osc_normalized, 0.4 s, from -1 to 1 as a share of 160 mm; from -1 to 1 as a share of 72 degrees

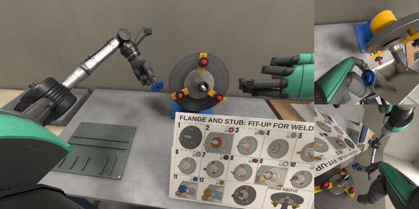R 452 -45 362, 71 57 -41, -65 76 -7, 74, tips 14 2 124, 24 91 126, 6 91 125, -10 40 65, -22 39 59. L 496 263 235, -49 -81 -30, -53 0 85, 47, tips 15 -18 124, 24 -79 126, 6 -81 125, -10 -43 56, -22 -42 51. Base. Head 28 40. Camera 93 40 539, 65 36 -67, 47 -88 -2

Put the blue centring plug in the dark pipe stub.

[-0.153, 0.367, 0.082, -0.060, -0.088, 0.203, -0.55, 0.000, 0.000, 0.000, 0.000, 0.000, 0.000, 0.000, 0.000, 0.000, 0.000, 0.000, 0.000, 0.000, 0.000, 0.000, -0.164, -0.389, 0.268, -0.182, 0.142, 0.029, 0.34, 0.000, 0.000, 0.000, 0.000, 0.000, 0.000, 0.000, 0.000, 0.000, 0.000, 0.000, 0.000, 0.000, 0.000, 0.000, 0.000, 0.000, 0.000, 0.000, 0.000]
